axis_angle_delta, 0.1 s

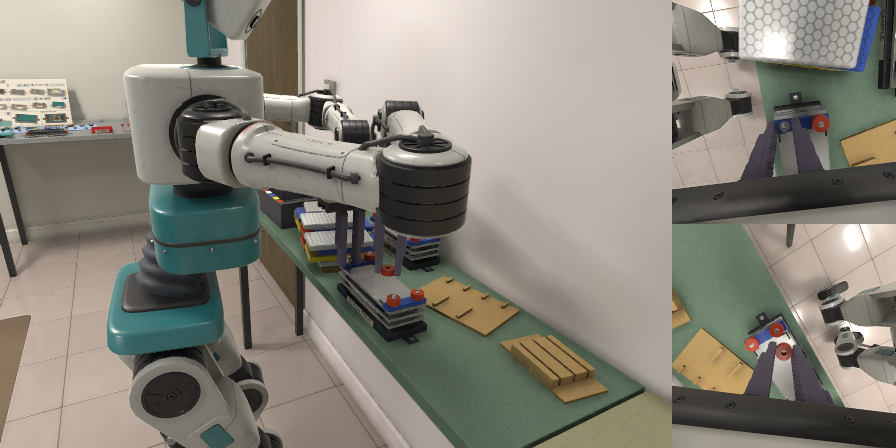R 338 -222 133, 0 0 -100, -85 53 0, 23. L 320 -73 82, 0 0 -100, 99 12 0, 23. Base. Camera 2 -863 500, 32 87 -37, 94 -33 2

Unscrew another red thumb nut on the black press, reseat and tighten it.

right gripper: 1.8
left position: 0.0 0.0 0.0
base: 0.0 0.0 0.0
